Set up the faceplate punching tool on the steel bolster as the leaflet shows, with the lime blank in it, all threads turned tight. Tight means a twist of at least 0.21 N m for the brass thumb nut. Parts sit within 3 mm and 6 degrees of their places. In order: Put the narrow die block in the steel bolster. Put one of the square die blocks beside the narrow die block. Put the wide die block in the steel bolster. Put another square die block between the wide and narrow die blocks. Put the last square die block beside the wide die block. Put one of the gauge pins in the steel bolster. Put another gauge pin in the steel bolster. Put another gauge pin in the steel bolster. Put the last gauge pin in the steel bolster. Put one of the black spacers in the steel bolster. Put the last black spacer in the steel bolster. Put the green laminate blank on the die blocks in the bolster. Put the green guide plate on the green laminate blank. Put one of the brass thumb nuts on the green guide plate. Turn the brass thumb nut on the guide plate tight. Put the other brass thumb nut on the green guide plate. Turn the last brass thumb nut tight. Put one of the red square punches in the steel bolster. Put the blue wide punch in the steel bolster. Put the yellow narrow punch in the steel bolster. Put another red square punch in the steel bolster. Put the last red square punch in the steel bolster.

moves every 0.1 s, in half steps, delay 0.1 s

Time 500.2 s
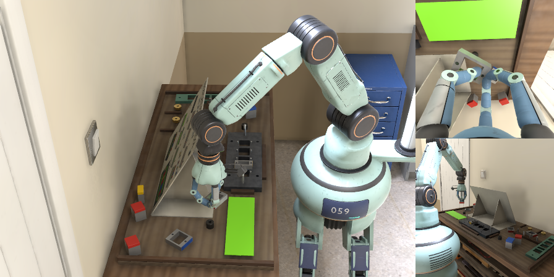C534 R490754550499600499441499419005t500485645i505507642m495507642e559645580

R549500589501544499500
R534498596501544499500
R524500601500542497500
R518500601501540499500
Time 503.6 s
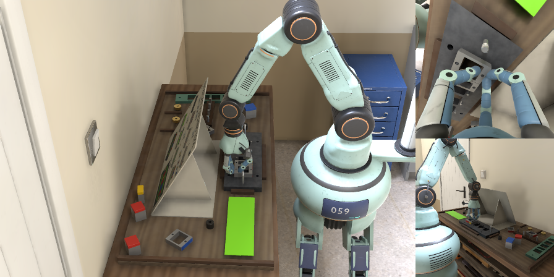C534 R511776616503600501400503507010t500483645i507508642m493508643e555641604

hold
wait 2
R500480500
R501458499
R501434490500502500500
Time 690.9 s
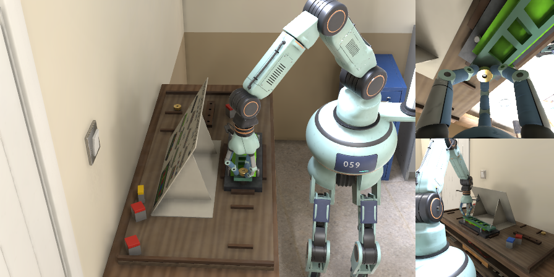C534 R517768604500600500600500506024t500479646i517510646m483510646e577650635

R501498501500548500500
R501498501499592499500
R500500500499612499500m517489490
R501500499500614500500
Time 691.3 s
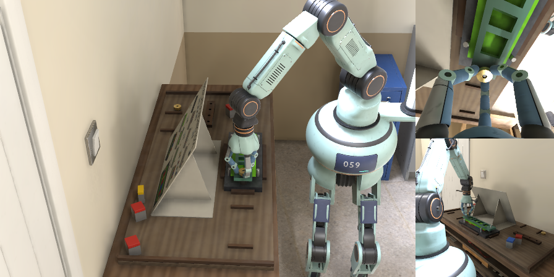C534 R517768604500600500592500461023t500480646i517509646m483510646e577650635

R501498499500616500500
R500500500499616499500
R500500500499616499500
R500498500500616500500
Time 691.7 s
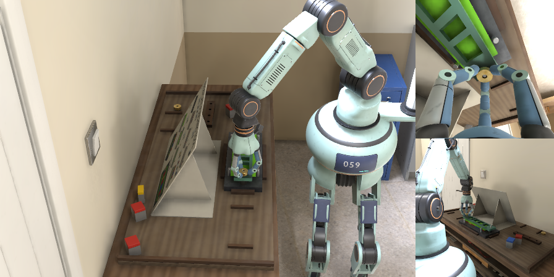C534 R517768604500600500529500404023t500480646i517509646m483510646e577650635

R500500500500616500500
R500500500499616499500
R501498501499614499500
R501500501500614500500
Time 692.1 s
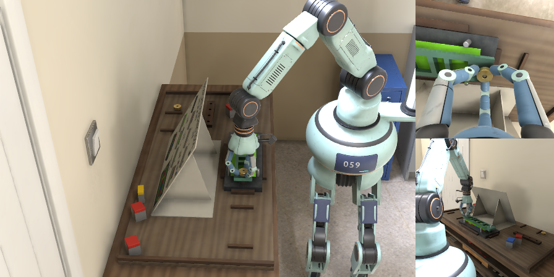C534 R517768604500600500455500411023t500480646i517509646m483510646e577650635

R500500500500616500500
R500500500499616501500i481491489m516487490
R500500500499616501500
R500500500499616499500
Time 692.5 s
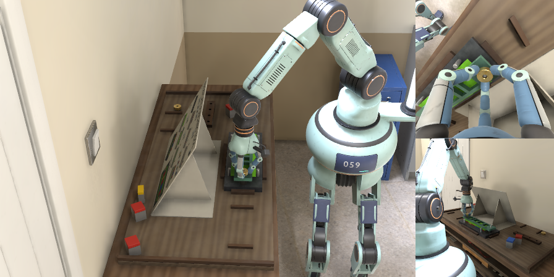C534 R517768604500600500401500488023t500480646i516510646m483510646e577650635

R501500501499616499500
R501500501500614500500
R501500501500616500500
R501500501500616500500
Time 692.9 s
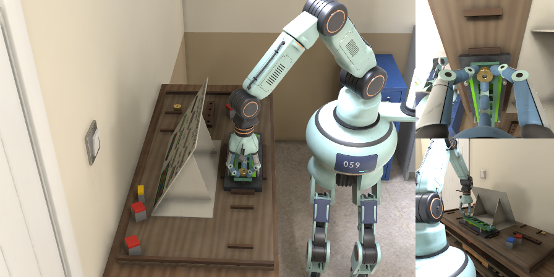C534 R517768604500600500420500560023t500480646i516510646m483510646e577650635

R501500501500618500500
R501500501499616499500
R501500501499614499500
R501500501500616500500
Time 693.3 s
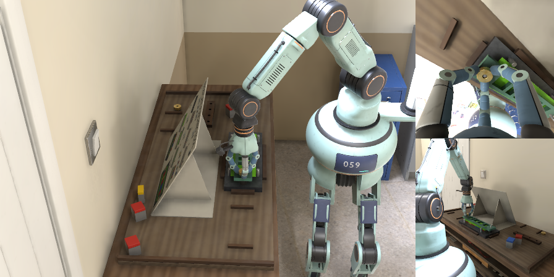C534 R517768604500600500505500600023t500480646i516510646m483509646e577650635

R503500500500616500500
R503500500500608500500
R503498500500568500500
hold
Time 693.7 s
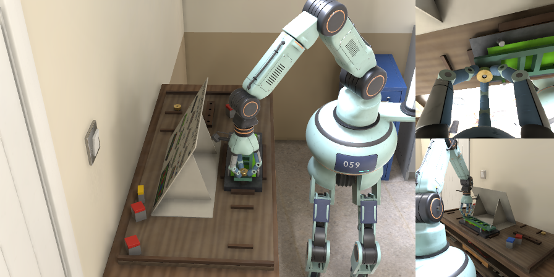C534 R517768604500600500575500566023t500480646i516510646m483509646e577650635

R503500500500504500500
hold
Rt500511495i486493493m513492493
Rt500504499i495498498m505497498
Rt500499500i501501500m499501500
Rt500497500i502502500m497502500
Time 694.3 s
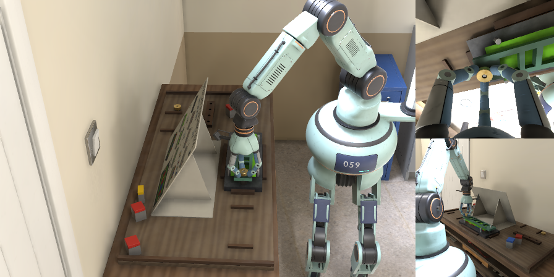C534 R517768604500600500579500562024t500479647i517510646m483509646e577650635

R500500500t500496500i504503500m495502500
Rt500495499i505503500m495503500
hold
Rt500498500m498502501
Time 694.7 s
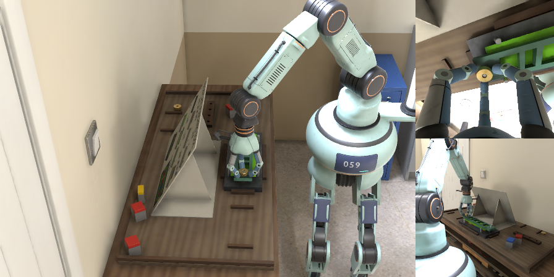C534 R517768604500600500578500562035t500474646i521513646m478512646e577650635

R500500500500492500500
R500500500500452500500
R500500500500408500500
R500500500501388501500
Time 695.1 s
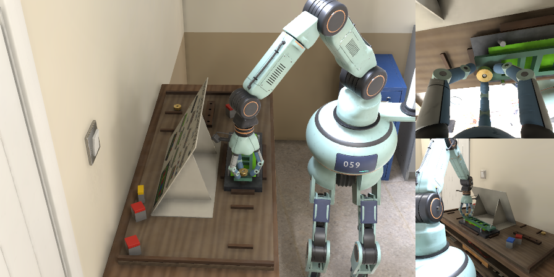C534 R517768604500600500560500580038t500473647i523514646m476514647e577650635

R500500500501386501500
R500500500500384500500
R500500500500384500500
R500500500500384500500
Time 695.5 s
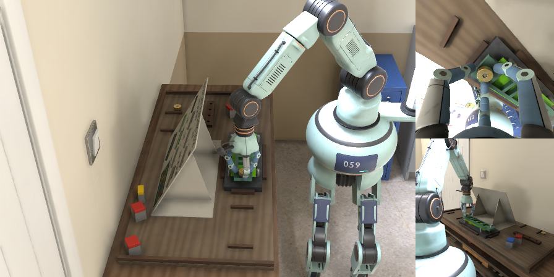C534 R517768604500600500490500599038t500473647i523514646m477514647e577650635

R500500500501384501500
R500500500501384501500
R500500500500384500500
R500500500500384500500
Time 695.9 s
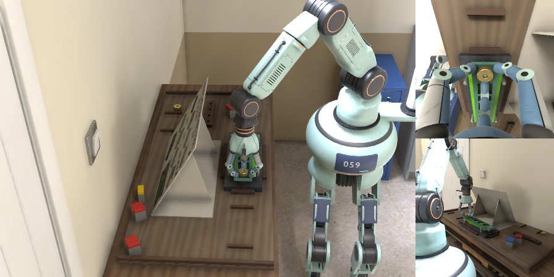C534 R517768604500600500411500546038t500473647i523514646m477514647e577650635

R500500500500386500500
R500500500501386501500
R500500500501384501500
R500500500501384501500
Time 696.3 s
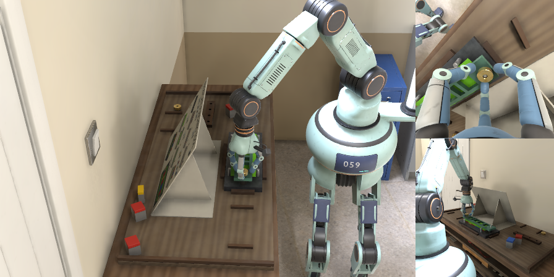C534 R517768604500600500408499462038t500473647i523514646m477514647e577650635

R500500500500386500500
R500500500501386499500
R500500500501384501500
R500500500501384501500
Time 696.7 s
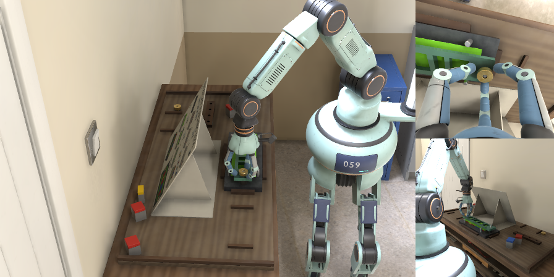C534 R517768604500600500469500405038t500473647i523514646m477514647e577650635

R500500500501384501500
R500500500500384500500
R500500500500384500500
R500500500501384501500
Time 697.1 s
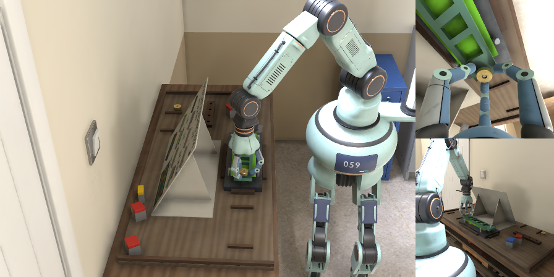C534 R517768604500600499553500415038t500473647i523514646m477514647e577650635

R500500500501384501500
R500500500501386501500
R500500500500392500500t500505500i496498500m505497500
R500500500500432500500
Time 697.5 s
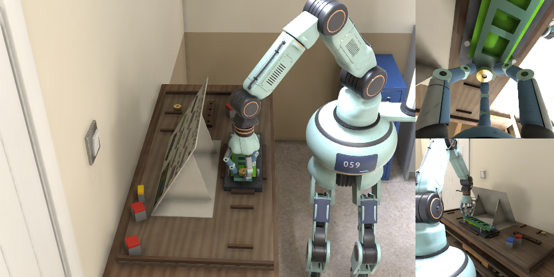C534 R517768604500600500599500486038t500473647i523514646m477514647e577650635

Rt500505500i496498500m505497500
Rt500505500i496497500m505497500
Rt500505500m505497500
Rt500500499i496497500m501500499
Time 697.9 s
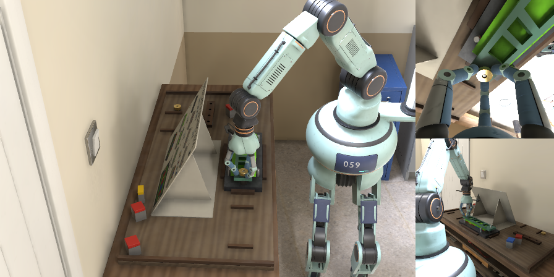C534 R517768604500600500600500506028t500478647i519511646m481511647e577650635

Rt500502499i500499500m503498499
Rt500508497i493496497m510494496
R500500500t500513495i488493493m516491492
Rt500513495i487493493m516491492
R500500500500508500500
R501498501500548500500
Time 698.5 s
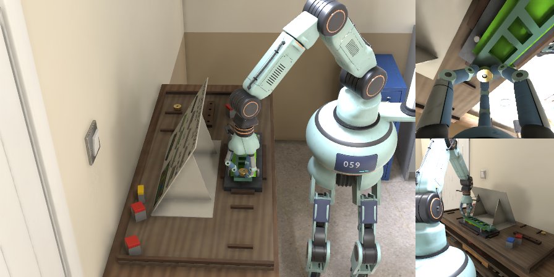C534 R517768603500600500600500504023t500480647i517510646m483510647e577650635

R501498501500590500500
R501500501500610500500t500513495i486492493m516491492
R501500501499616499500t500514494i484491492m517490490
R501498501499616499500t500515493i483490491m519488489
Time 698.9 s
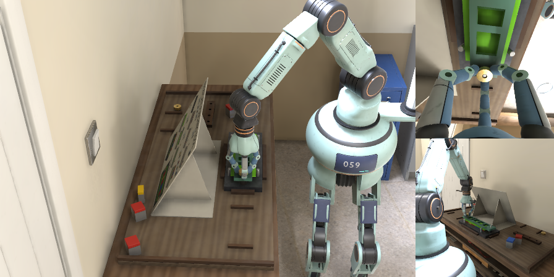C534 R517768603499600500587500451023t500480647i517510646m483510647e577650635

R501498501499616499500t500516492i482490490m520488488
R501498501499616499500
R501498501499618499500
R503498500501618499500
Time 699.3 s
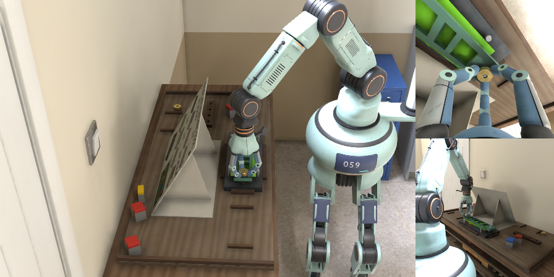C534 R517768604500600499508499400023t500481646i516510646m483510647e577650635

R503498500501616499500
R503498500499616499500
R503498500497616500500
R501498499499614499500
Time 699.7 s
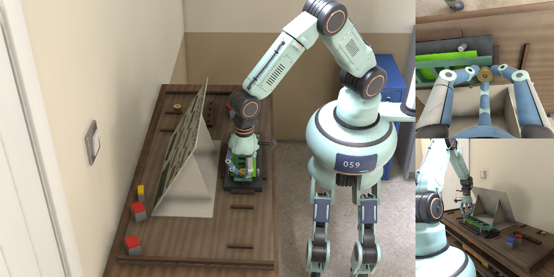C534 R517768604500600500428500430023t500481646i516510646m483510647e577650635

R501498499499614499500
R501498499500616500500
R501498499500618500500
R500498500499616499500
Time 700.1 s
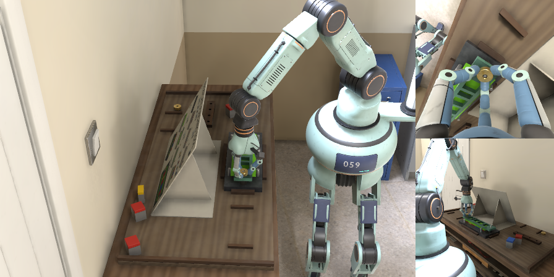C534 R517768604500600500400500510023t500481646i517510646m483510647e577650635

R500498500499614499500
R501498499500614500500
R501498499500616500500
R500498500499616501500
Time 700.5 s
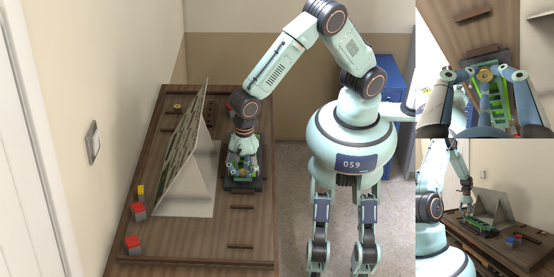C534 R517768604500600500443500582023t500481646i517510646m484510647e577650635

R500498500499618501500
R500498500500618500500t500513494i482490490m518489490
R500498500499614499500t500512495i484492491m515490491
R500498500499616499500t500510496i485494493m513490493
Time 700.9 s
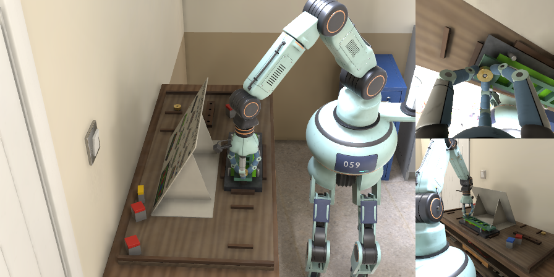C534 R517768603500600500526500596023t500480646i518509646m485511647e577650635

R499498501500608500500t500511495i483494491m512489492
R500498503500570500500t500513494i480495490m513486491
R501498501500526500500t500514494i478498490m514482490
Rt500515493i477500490m514480489
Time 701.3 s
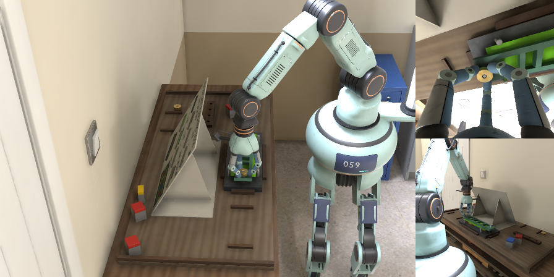C534 R517768604500600500578500563022t500481646i519504645m487514646e577650635

Ri477501490m513479489
Rt500511495i483497492m513487492
Rt500504499i494500498m504495498
Rt500499500i501500500m499501500
Rt500497500i503502500m497501500
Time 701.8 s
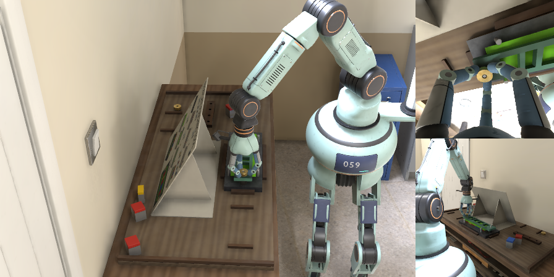C534 R517768604500600500578500563023t500480647i519503645m487514646e577650635

Rt500495500i504503500m495502500
Rt500493500i506508501m491502500
Ri503508501m492500500
Rt500497500m494499500
